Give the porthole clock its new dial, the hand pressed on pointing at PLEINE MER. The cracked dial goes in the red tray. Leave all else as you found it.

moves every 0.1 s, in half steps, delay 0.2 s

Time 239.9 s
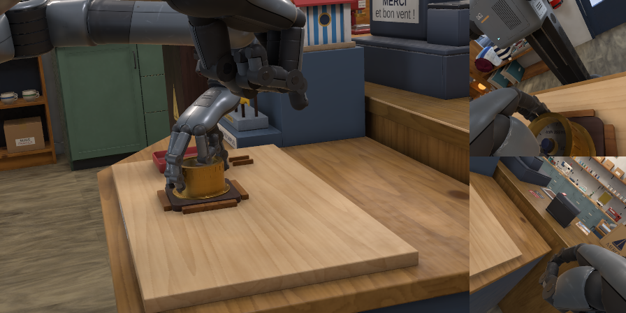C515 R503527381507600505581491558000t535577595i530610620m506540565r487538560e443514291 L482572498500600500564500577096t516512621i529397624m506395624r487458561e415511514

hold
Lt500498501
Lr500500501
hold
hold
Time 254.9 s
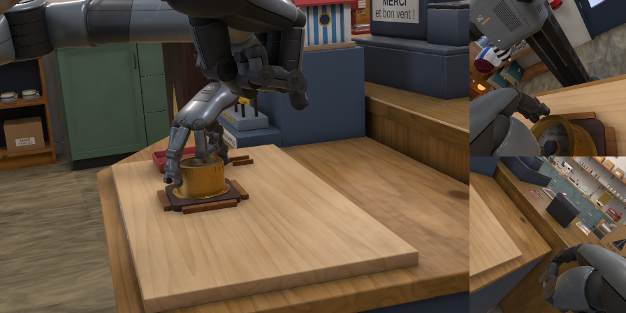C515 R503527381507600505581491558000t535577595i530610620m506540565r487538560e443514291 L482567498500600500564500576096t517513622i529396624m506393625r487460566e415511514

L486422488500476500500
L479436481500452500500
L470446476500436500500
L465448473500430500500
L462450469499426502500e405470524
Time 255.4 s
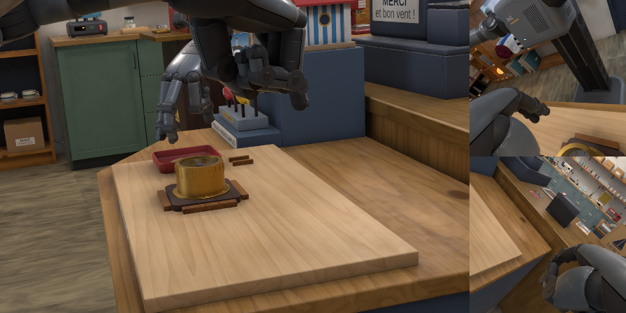C515 R503527381507600505581491558000t535577595i530610620m506540565r487538560e443514291 L479550495500600501544500590096t517513622i529396624m506393625r487460566e408504517

L465454468499430502500
L477472480498456499500
L492492493
hold
hold
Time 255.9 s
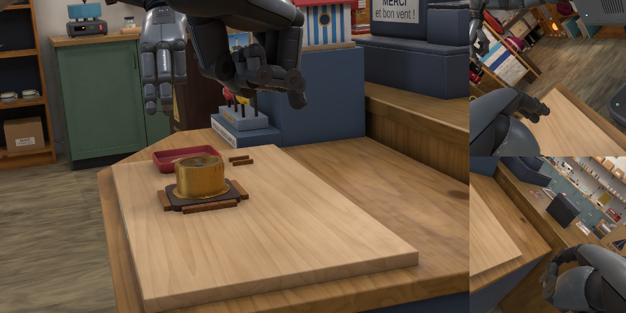C515 R503526381507600505581491558000t535577595i530610620m506540565r487538560e443514291 L470539488500600500491500600096t517513622i529396624m506393625r487460566e386498522

hold
hold
hold
hold
hold
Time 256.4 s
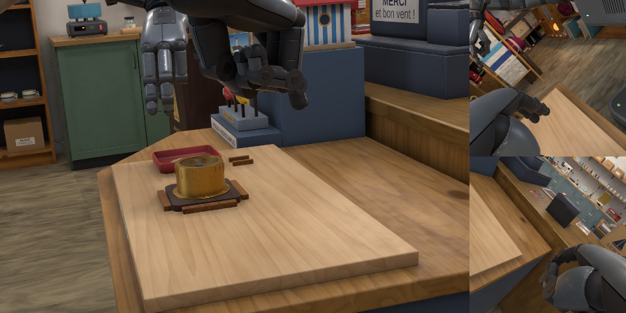C515 R503526381507600505581491558000t535577595i530610620m506540565r487538560e443514291 L471539488500600500492500600096t517513622i529396624m506393625r487460566e386498522

hold
hold
hold
hold
hold
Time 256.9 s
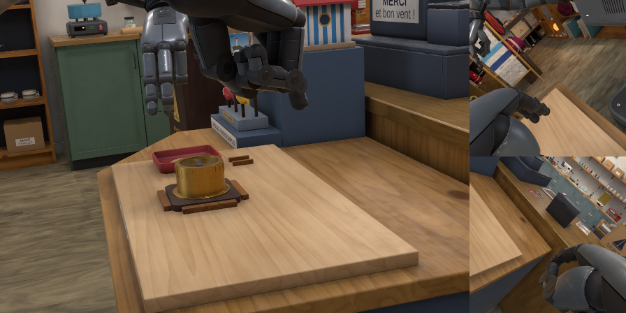C515 R503527381507600505581491558000t535577595i530610620m506540565r487538560e443514291 L471539488500600500492500600096t517513622i529396624m506393625r487460566e386498522

hold
hold
hold
hold
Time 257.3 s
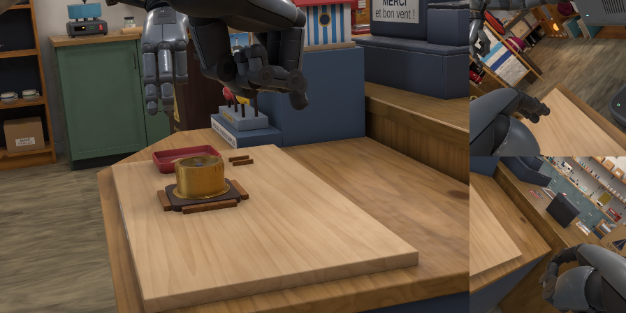C515 R503527381507600505581491558000t535577595i530610620m506540565r487538560e443514291 L471539488500600500492500600096t517513622i529396624m506393625r487460566e386498522

hold
hold
hold
hold
hold
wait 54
done
